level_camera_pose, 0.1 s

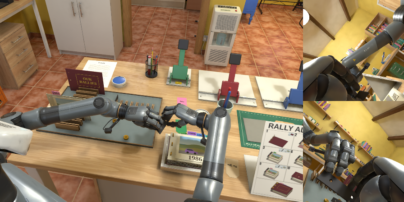R 83 698 683, -64 70 31, -62 -71 32, 20, tips 17 28 124, 25 65 125, 6 64 124, -14 42 57. L 40 688 636, 79 61 -4, -56 75 35, 13, tips 17 -32 124, 25 -62 125, 6 -61 125, -13 -40 67. Base. Camera 870, 2 65 76, 100 -3 0
R521675421436570531438429532020t500500500i500500500m500500500r500500500 L510672409579561496444575535013t500500500i500500500m500500500r500500500 B500500500

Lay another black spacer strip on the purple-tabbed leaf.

R521674421436570531438429532005t501510497i500496499m500495498r500499500 L508669412572570497435568534013i500499500
